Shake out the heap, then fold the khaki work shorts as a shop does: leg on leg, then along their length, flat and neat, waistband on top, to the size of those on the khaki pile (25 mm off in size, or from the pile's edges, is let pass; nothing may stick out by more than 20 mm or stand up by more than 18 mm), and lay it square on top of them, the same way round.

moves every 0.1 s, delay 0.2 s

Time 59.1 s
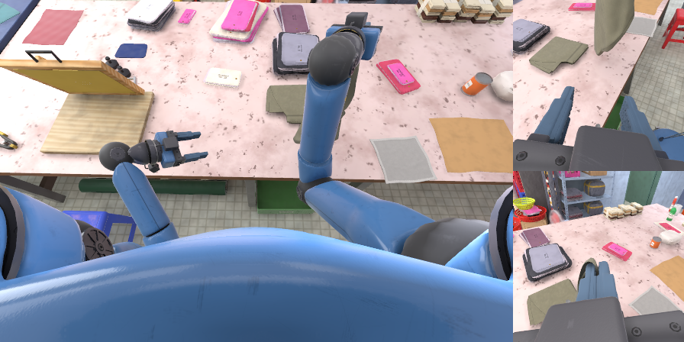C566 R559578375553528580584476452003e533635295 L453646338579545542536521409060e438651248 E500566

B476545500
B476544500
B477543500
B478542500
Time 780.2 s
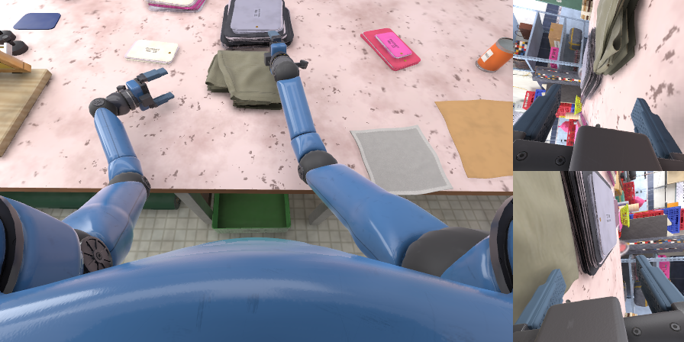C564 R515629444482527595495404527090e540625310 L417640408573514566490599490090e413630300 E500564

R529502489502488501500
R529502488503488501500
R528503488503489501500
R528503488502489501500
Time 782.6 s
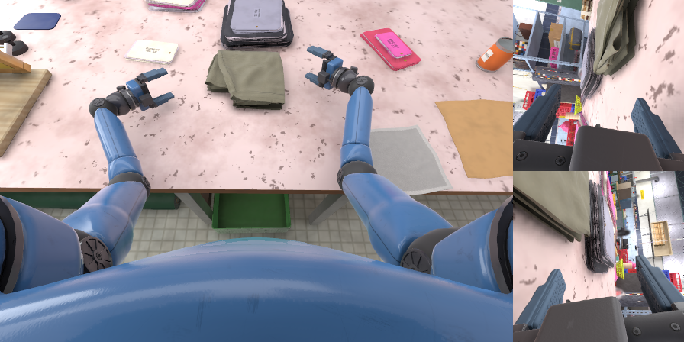C564 R543634430443519580489402516090e560630305 L417640408573514566490599490090e413630300 E500564

R471492505498509499500
R470492505499508499500
R469493505499508499500
R469494505498508500500
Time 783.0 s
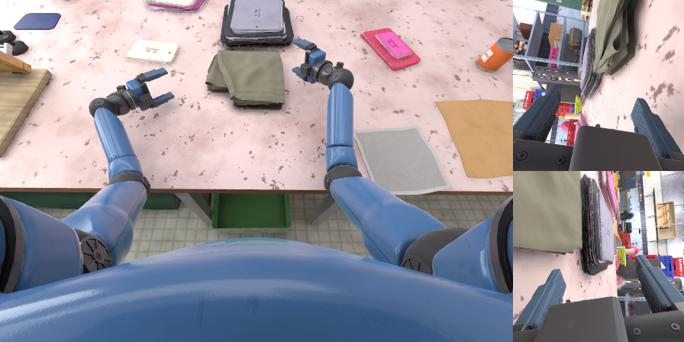C564 R530629433455523586489403520090e551631304 L417640408573514566490599490090e413630300 E500564

R469494505498508500500
R469495504499508499500
R468497504499508499500
R468498504498508500500
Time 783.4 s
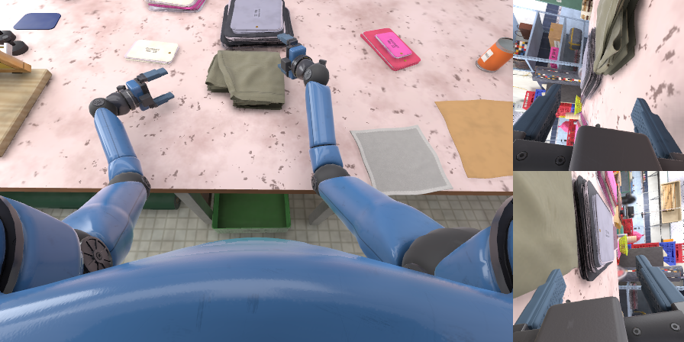C564 R518627435464525590491403524090e545631305 L417640408573514566490599490090e413630300 E500564

R465500504499507500500
R463502504500507500500
R465505503500506500500
R470506503500506500500
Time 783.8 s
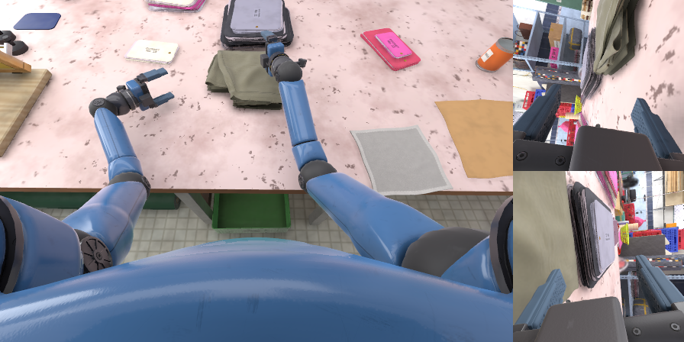C564 R501627437476527593493404526090e533627307 L417640408573514566490599490090e413630299 E500564

R481510501
R492512500500502500500
R499515500500502500500
R501514500
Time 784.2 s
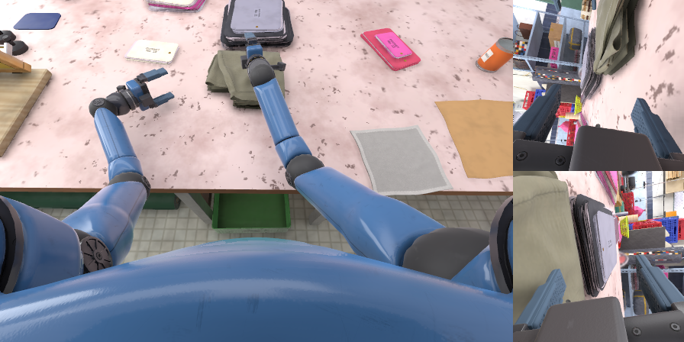C564 R490630439483527595495404527090e527624308 L417640408573514566490599490090e413630299 E500564

R502512500
R502509500
R502508500
R501506500
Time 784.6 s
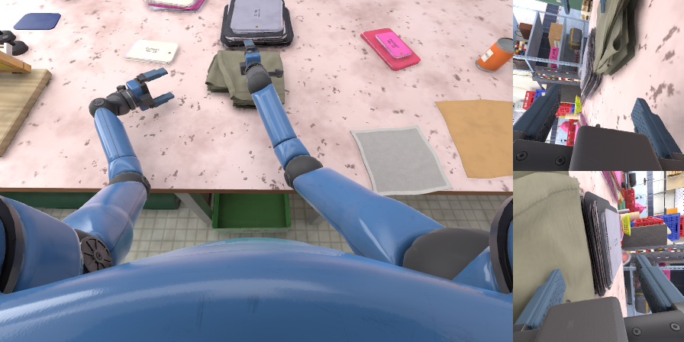C564 R490636439484527595496404526090e527624308 L417640408573514566490599490090e413630300 E500564

hold
R500502500
hold
R500500500
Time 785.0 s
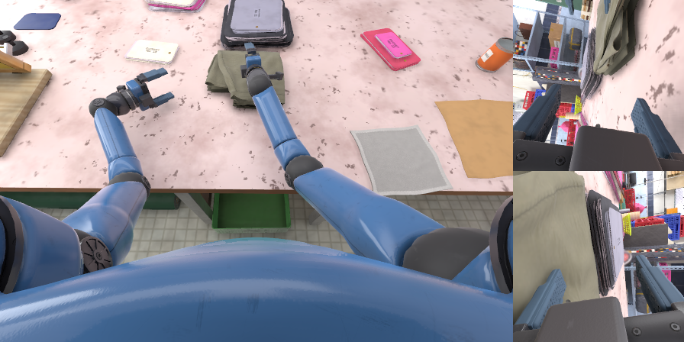C564 R490638439484527595496404526089e527624308 L417640408573514566490599490090e413630300 E500564

R500496500
R500491499
R500485497
R498481493
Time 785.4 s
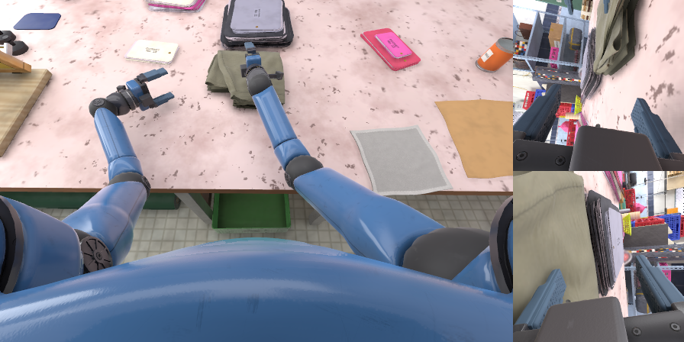C564 R490636439484527595496404527090e527624308 L417640408573514566490599490090e413630299 E500564

R494485481
R490493471
R492504477
R497513489
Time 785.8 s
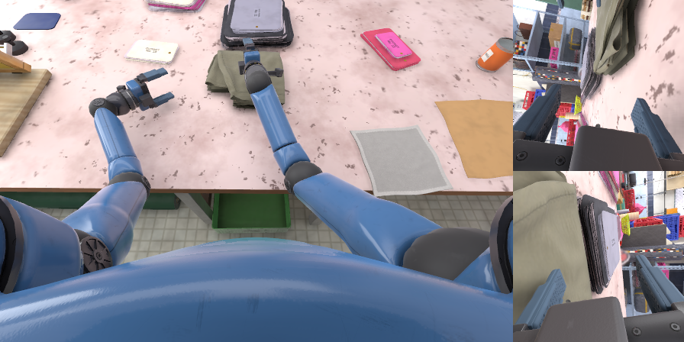C564 R488631433484527595496404527090e527627305 L417640408573514566490599490090e413630299 E500564

R500517497
R501515500
R501511500
R501508499
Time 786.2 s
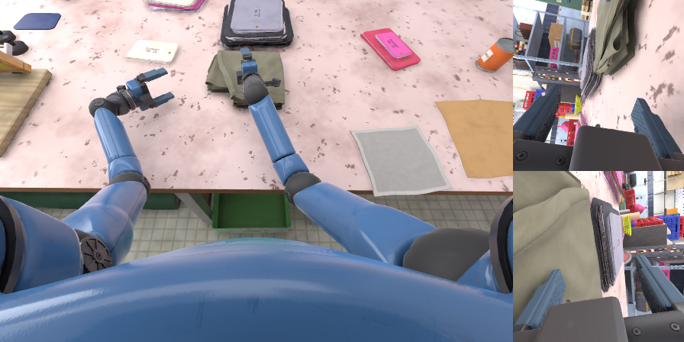C564 R487636428484527595496404527090e527631299 L417640408573514566490599490090e413630299 E500564

R501505499
R501503500
hold
hold
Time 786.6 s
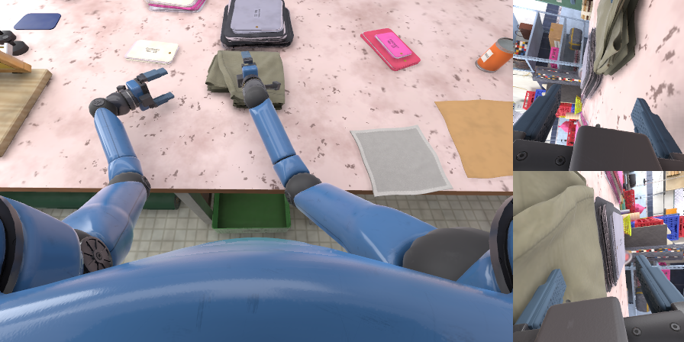C564 R487638428484526595496404526089e527632299 L417640408573514566490599490090e413630300 E500564

hold
R501498500 L504498500500499501500
R502492500 L509496500500496501500
R504486501499499500500 L515494500499493501500
R509481502500498500500 L520491500498491501500
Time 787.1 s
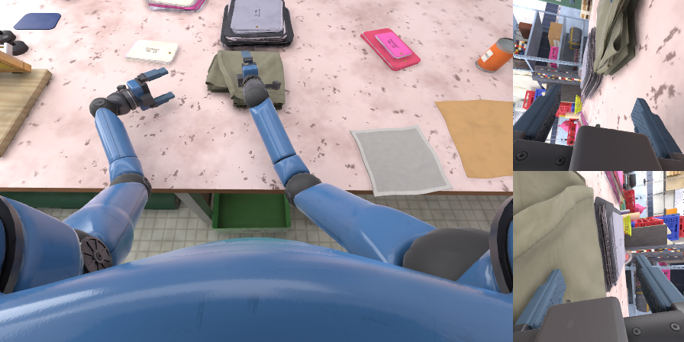C564 R488637428484527595496404526090e528632299 L419639408571515568490599490090e415632298 E500564

R519477505500497500500 L524490500498489502500
R529478508500497500500 L528490500498488502500
R533486510500496500500 L530490501497487502500
R533494511500495500500 L531490501497487502500
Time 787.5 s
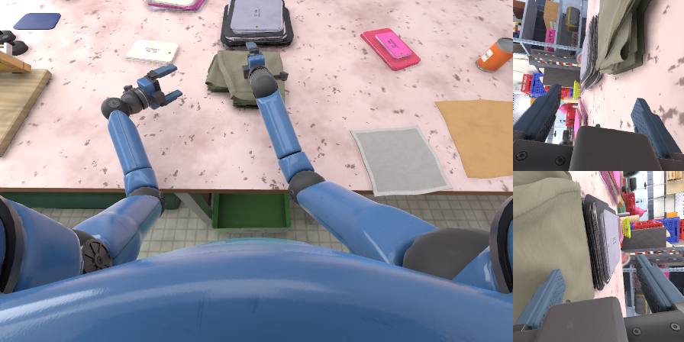C564 R496628430480527594495404527090e531631301 L429635408559519578489598485090e424639290 E500564

R533498512500495500500 L531490501498487501500
R533500513500495500500 L532490501498487501500
R534501514500494500500 L533490502498487501500
R534502515500494500500 L533491502498486500500
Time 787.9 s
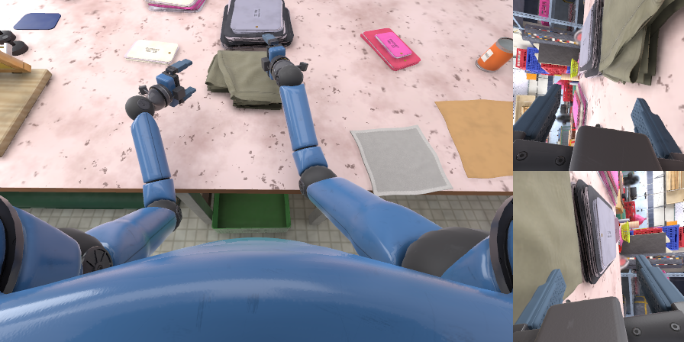C564 R510627435473527592493404526090e539630305 L443631409542524588490597478090e434644284 E500564

R533502514500494500500 L532493501498486500500
R531502513500495500500 L533495500498487501500
R531504512501496500500 L536498501498487501500
R532506512500496500500 L538499501499486500500
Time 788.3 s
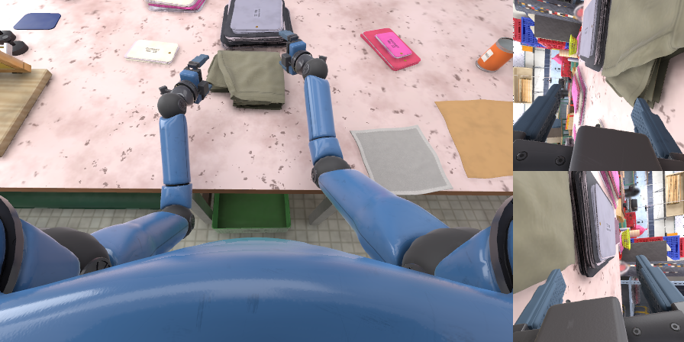C564 R525628441465527590490404526090e547626310 L458628409523527594494596474090e442645281 E500564

R530507511500496500500 L537500501500486500500
R525507509500496500500 L533501500500487500500
R515506505500497499500 L521504500500489500500
R506502502 L508507500501491500500
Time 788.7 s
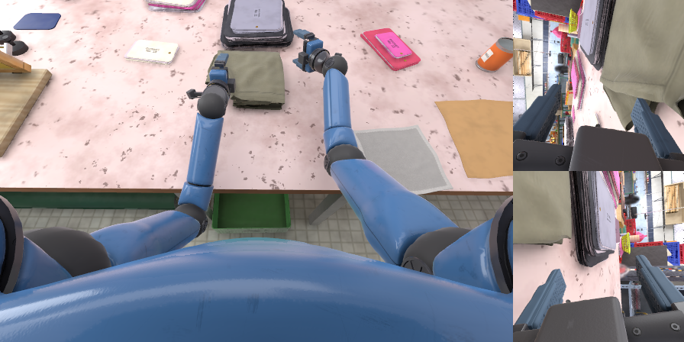C564 R538631446460527587489404525090e555620315 L474628409503528596500596472090e451644283 E500564

R501500500500499500500 L501512499500494500500
L499515499
L498516500500499500500
L497514500
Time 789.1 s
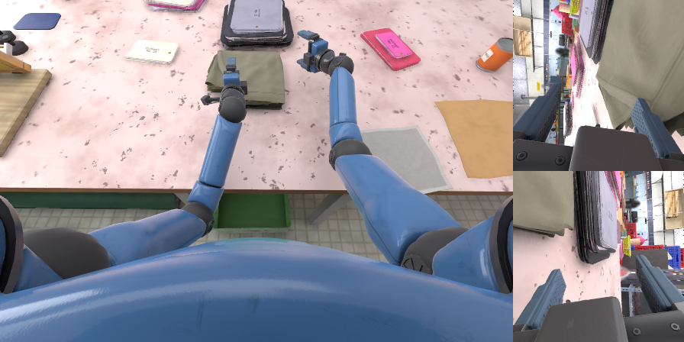C564 R540632447458527587488404524090e556619316 L476633409494528596502596472090e454644282 E500564

L497512500
L498510500
L499508500
L499506500
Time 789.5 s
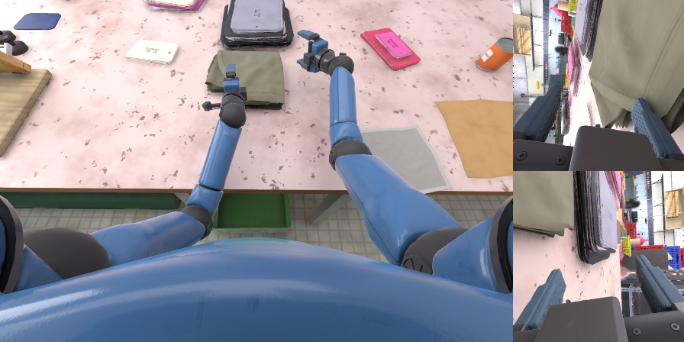C564 R540632447458527587488404524090e556619316 L475638409494527596502596473090e453645281 E500564

L499505499
hold
hold
hold
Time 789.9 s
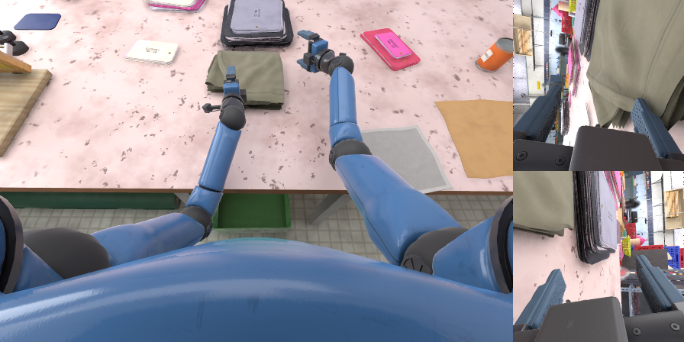C564 R540632447458527587488404524090e556619317 L475639409494527596503596474089e453645280 E500564

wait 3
L500498500
L499491500
L496482501499501500500
L493476503500503500500
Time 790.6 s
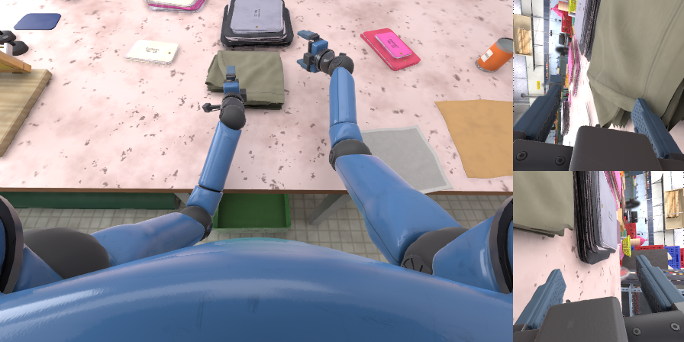C564 R540632447458527587488404524090e556619316 L475638409494527596502596473090e453645281 E500564

L485478505500505500500
L477485508500507500500
L472493510500509500500
L470498510500510500500
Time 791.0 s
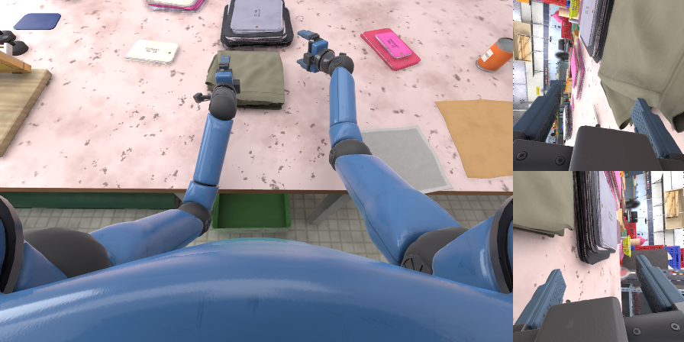C564 R540632447458527587488404524090e556619316 L469629412501528596500596472090e450644284 E500564

L468501511500510500500
L467501512500510500500
L466501512500510500500
L466502513500510500500
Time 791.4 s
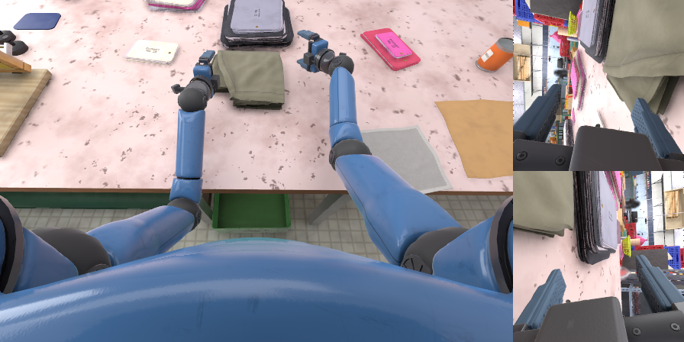C564 R540632447458527587488404524090e556619316 L455629417515528595496596472090e443643287 E500564

L467502514500510500500
L468502514501510500500
L470503514501510500500
L471505514502511499500
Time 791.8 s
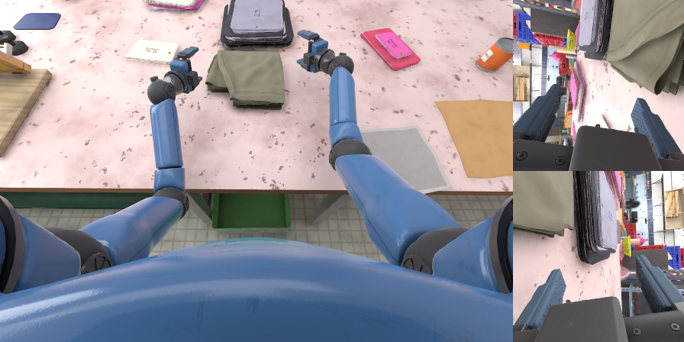C564 R540632447458527587488404524090e556619316 L440630423530527592492596474090e434638294 E500564

L471506515502512499500
L472508515502511499500
L475507514502510500500
L478507512502509500500
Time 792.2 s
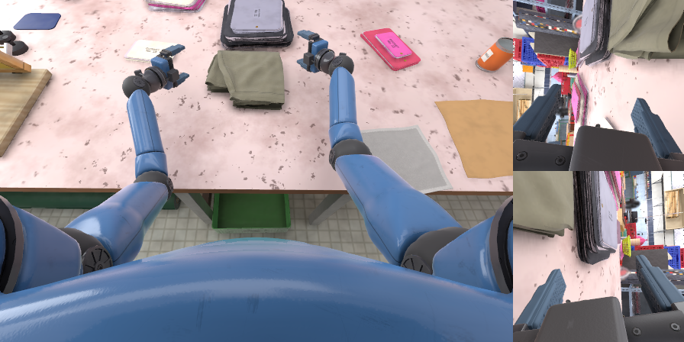C564 R540632447458527587488404524090e556619316 L427633430545524586490597478090e424630304 E500564

L484505509501506500500
L490504506500504500500
L495502503500502500500
hold
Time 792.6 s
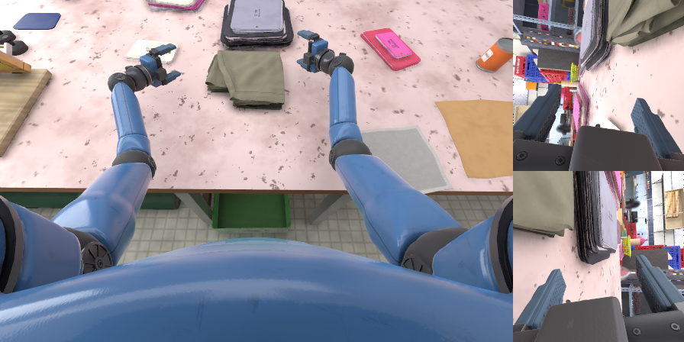C564 R540632447458527587488404524090e556619316 L420636435554522581488598481090e417620312 E500564

L500500500500500500500
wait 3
R500499500
Re500505500 L501499499e500506500
Re500510500 Le501512499
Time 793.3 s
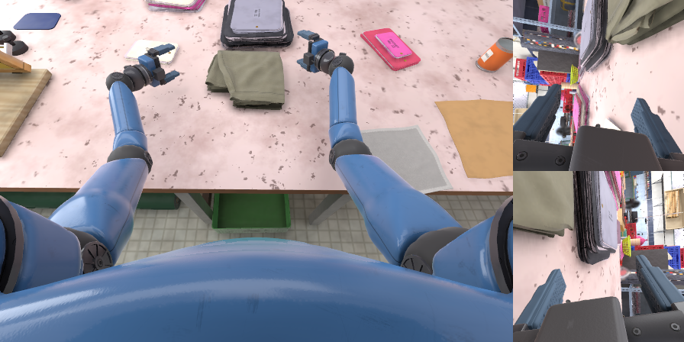C564 R540632447458527587488404524090e556619316 L419636435555522581488598482090e416619313 E500564

Re500513501 L500499500e500514500
R500498500e500514501 Le500514501
Re500515502 Le499516501
Re500516502 Le499517501
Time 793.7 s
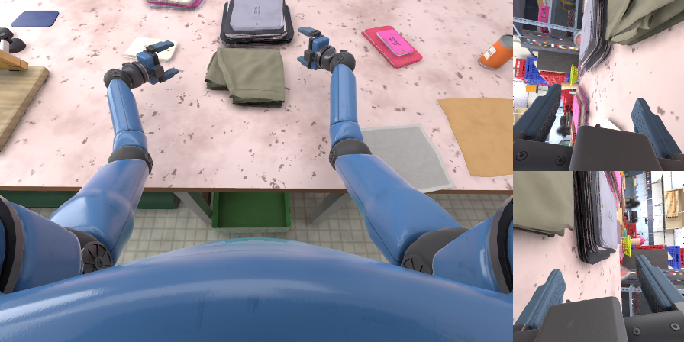C564 R540627447458527587488404524090e556619317 L419631435555522581488598481090e416620313 E500564

Re500516502 Le499518501
Re500516503 Le499517502
R500500500e500515503 Le499516502
Re500514503 Le499515502
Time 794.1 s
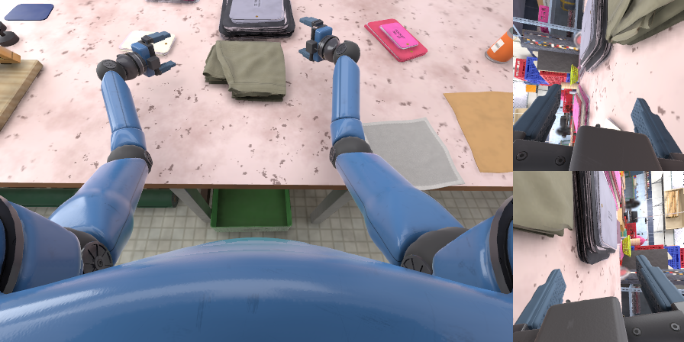C564 R540619447458527587488404524090e556618318 L419623435555522581488598482090e416619313 E500564

Re500512503 L500500500e499513502
Re500510502 Le499510502
L500500499
R500501500e500504501 Le500504501
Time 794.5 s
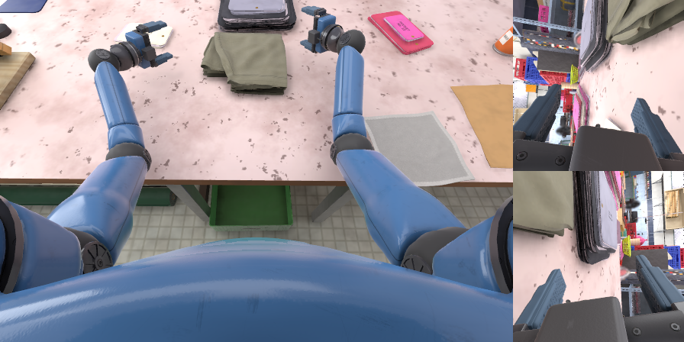C564 R540611447458527587488404524090e556616319 L419615435555522581488598481090e415618314 E500564

R500500499
hold
hold
hold
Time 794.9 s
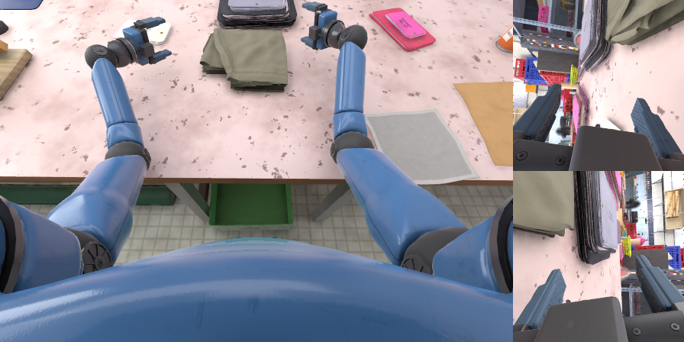C564 R540609447458527587488404524090e556615319 L419613435555522581488598481090e415617314 E500564

R496498501500501500500
R491497503500502500500
R485494505500502500500 L500500500
R480493506500502500500
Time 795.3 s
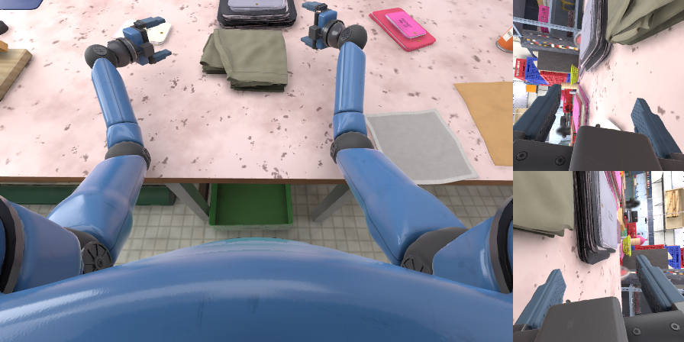C564 R538609447459527587488404524090e555615320 L419613435555522581488598482090e415617314 E500564

R475493507501503500500
R473494508501504500500
R471496509500504500500
R471498509500504500500
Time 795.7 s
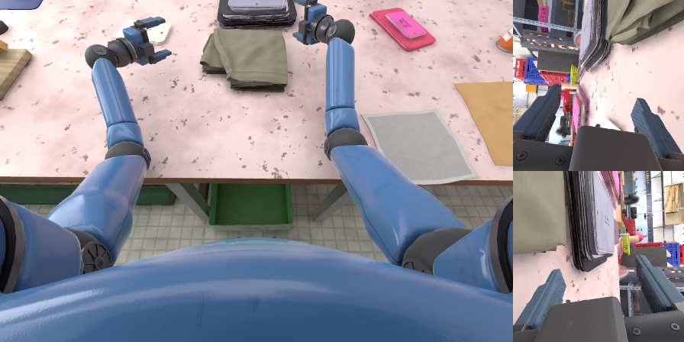C564 R529606450462526589490404524090e549612322 L419613435555522581488598482090e415617315 E500564

R471499509500504500500
R470500509500505500500
R470499509500505500500
R471500508500504500500
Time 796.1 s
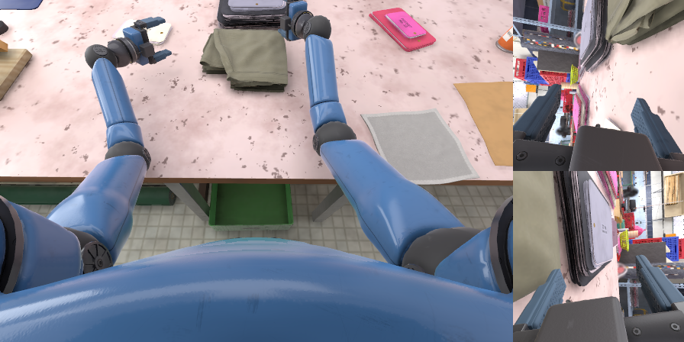C564 R516605455468526591491404525090e541608324 L419613435555522581488598482090e415617314 E500564

R471499508500504500500
R471500508500504500500
R470501507500504500500
R471504506500503500500
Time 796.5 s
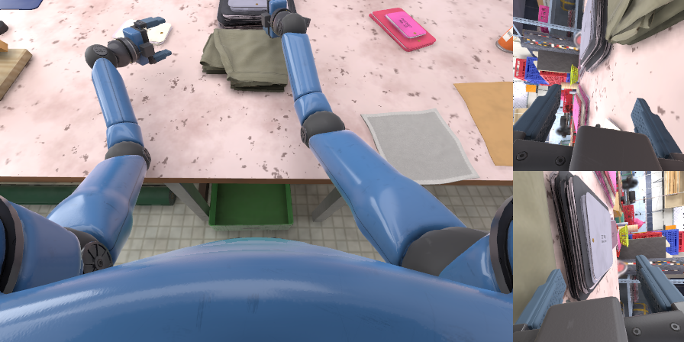C564 R503605459474526593493404525090e532600327 L419613435555522581488598482090e415617314 E500564

R479509504
R487513502
R494514500
R499512500
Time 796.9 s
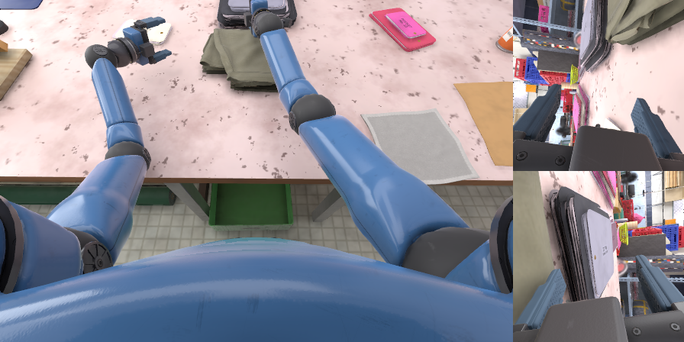C564 R492609461477526594494403525090e526591329 L419614435555522581488598482090e416617315 E500564

R501511500
R502509500
R502508500
R502507500
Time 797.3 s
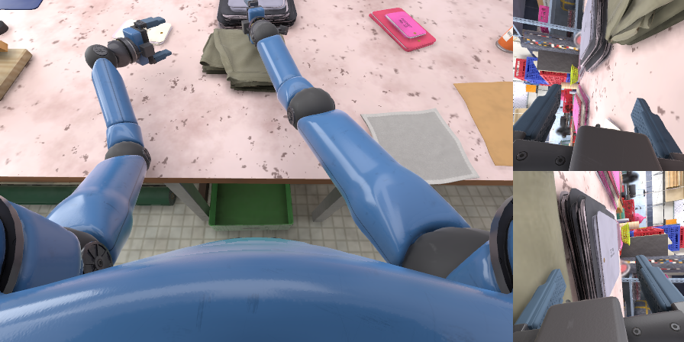C564 R491614462477526594494403525090e526589330 L419613435555522581488598482090e415617315 E500564

R501505499
hold
R501505500
R501504500
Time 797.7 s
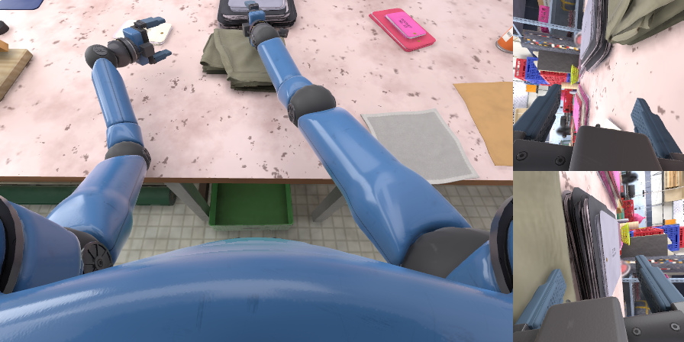C564 R491615462477525594494403525089e526589330 L419613435555522581488598482090e415617315 E500564

R501500500
R501495500
R503487501
R507482502500501500500
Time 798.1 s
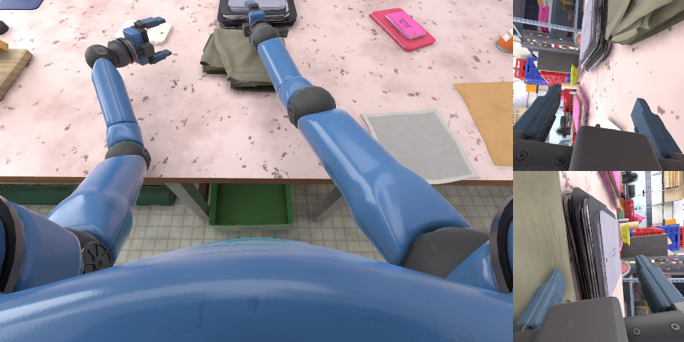C564 R491614462477526594494403525089e526590330 L419613435555522581488598482090e415617315 E500564

R517485504500502500500
R525493506500503500500
R521504505
R511512503
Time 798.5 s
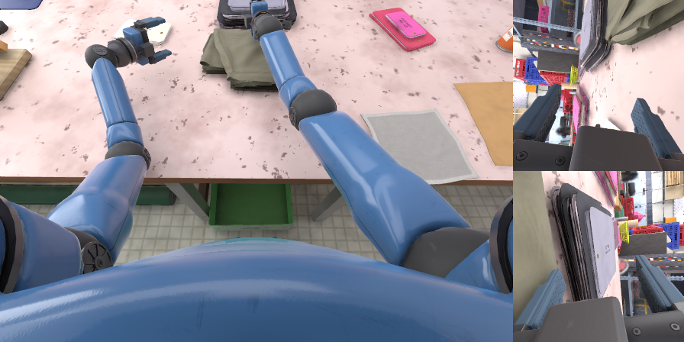C564 R497608463479526594494404526090e529591330 L419613435555522581488598482090e416617315 E500564

R505514501
R503511499
R501510499
R501509500
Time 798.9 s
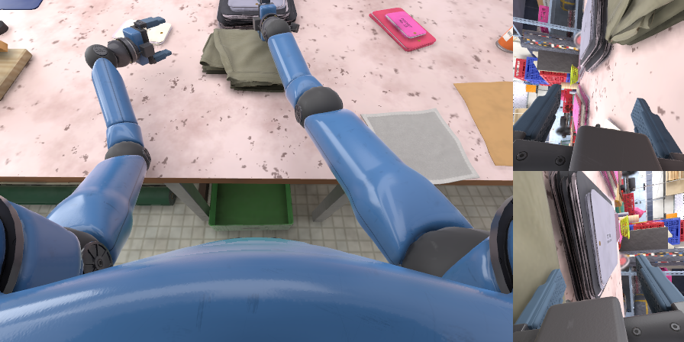C564 R502613464480526594495403526090e530590331 L419614435555522581488598482090e415617314 E500564

hold
hold
hold
hold
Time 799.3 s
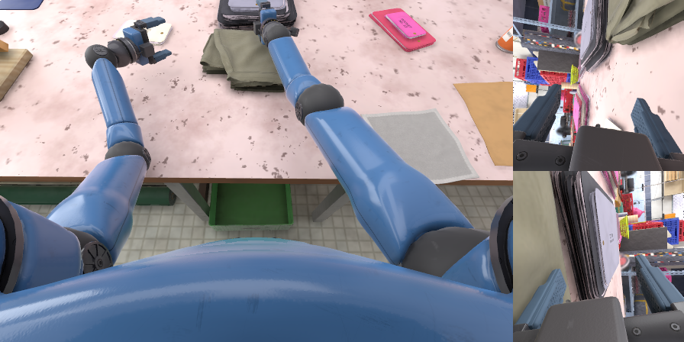C564 R502615464480525595495403525089e530589332 L419613435555522581488598482090e416617315 E500564

R501500499
R501495499
R503488500499501500500
R507482501500502500500
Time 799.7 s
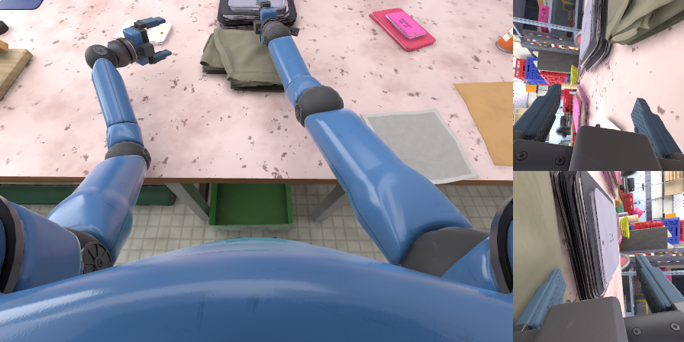C564 R502614464480526595495403525090e531591331 L419614435555522581488598482090e415617315 E500564

R518485504500505500500
R527493506500507500500
R522503504500505500500
R511512501500503500500
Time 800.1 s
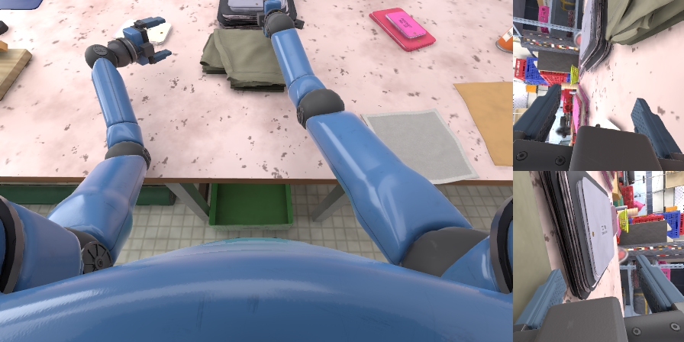C564 R509608466487526596497403526090e532591331 L419613435555522581488598482090e415617315 E500564

R505514500
R503512500
R502510500
R501508500
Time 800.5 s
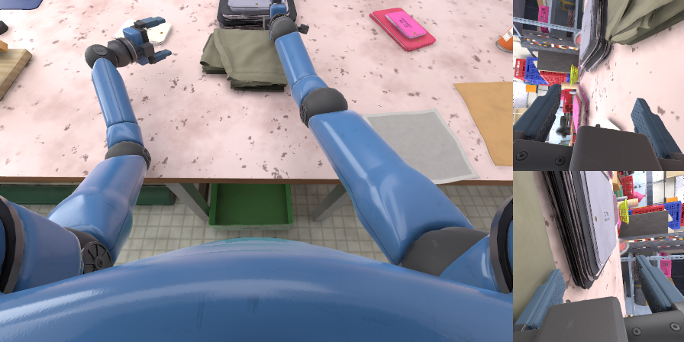C564 R512614466489526596497403526090e533590331 L419613435555522581488598482090e415617314 E500564

hold
R500504499
hold
hold
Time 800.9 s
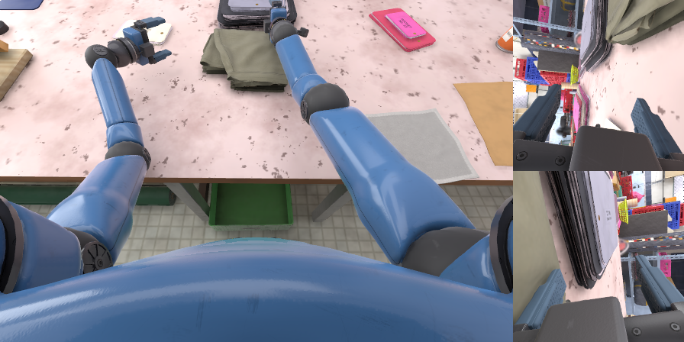C564 R513615466489525596498403525089e533589332 L419613435555522581488598482090e415617315 E500564

hold
hold
R501499500
R502493500
R506486499500498499500
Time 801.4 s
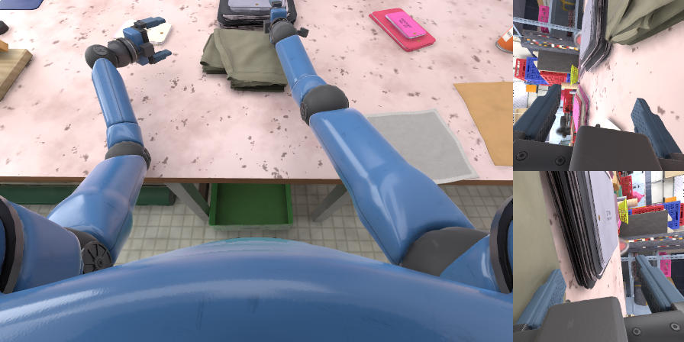C564 R513615466489526596498403526089e533590332 L419613435555522581488598482090e415617315 E500564

R510480496500496499500
R517482492500494500500
R523489488500492500500
R527497487500490500500
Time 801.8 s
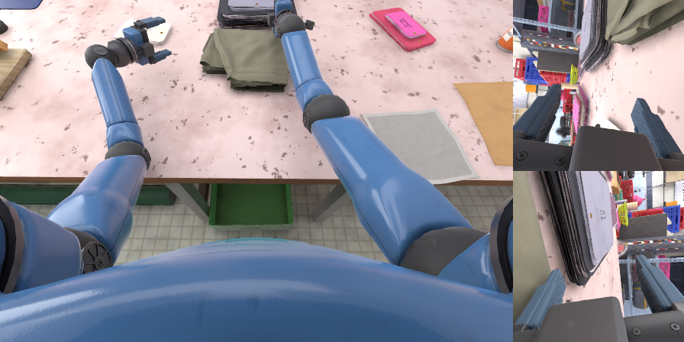C564 R517608464484526595495404526090e538597329 L419613435555522581488598482090e415617315 E500564

R528501486500490500500
R529504485500490500500
R529505484500490500500
R528505484501490501500
